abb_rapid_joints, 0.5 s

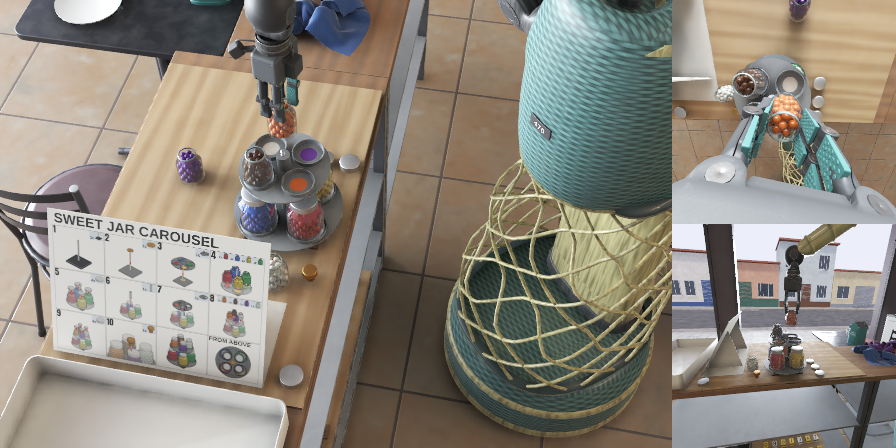R joints 160 29 17 117 -41 -57 -90, 629 -262 1123, 1 0 -100, -84 -54 0, 38. Torso joints 627. Base. Camera 1120 879 2388, -28 -53 -80, -87 50 -3
MoveAbsJ [159.5,29.3,17.3,116.9,-40.9,-56.7,-89.7], vmax, fine, tool0;
g_MoveTo 38.1;
Set_torso [627.4];
Set_base [0.0,0.0,0.0];

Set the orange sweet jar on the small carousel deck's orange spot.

MoveAbsJ [153.8,22.8,22.2,116.4,-38.5,-51.4,-84.8], vmax, fine, tool0;
g_MoveTo 23.1;
Set_base [0.1,0.0,0.0];
